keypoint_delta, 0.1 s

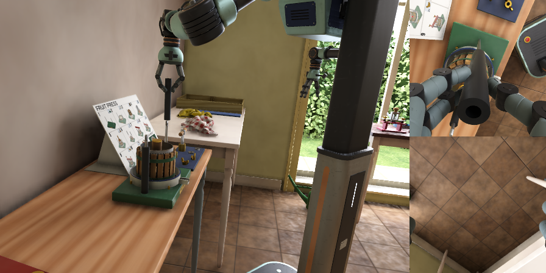R 635 161 1771, 0 100 0, -79 0 -62, 126, tips 0 -75 146, 12 74 147, -12 74 147. L -125 115 1122, -2 100 1, 99 2 11, 12, tips 0 15 145, 12 -15 146, -12 -13 146. Base. Camera 1228, 2 25 97, 100 -7 0

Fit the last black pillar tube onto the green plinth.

R500500500500500500500500500 L500502501487499499511500502t500482492i500515494m500514494
